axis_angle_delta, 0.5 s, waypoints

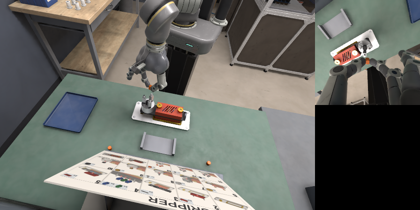R 426 36 186, 0 -3 -100, -24 -97 3, 8, tips 0 -17 175, 30 95 176, 0 15 178, -30 95 176. Base. Camera 817 231 641, -56 -22 -80, -47 88 9

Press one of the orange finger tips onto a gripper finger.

position: 0.3 0.9 -0.8; rotation: 0.99 0.15 -0.08 0.4; gripper: 0.0; thumb: 0.0 2.3 -1.1; index: 0.0 0.0 0.0; middle: 0.0 -3.5 -2.0; ring: 0.0 0.0 0.0
base: 0.0 0.0 0.0
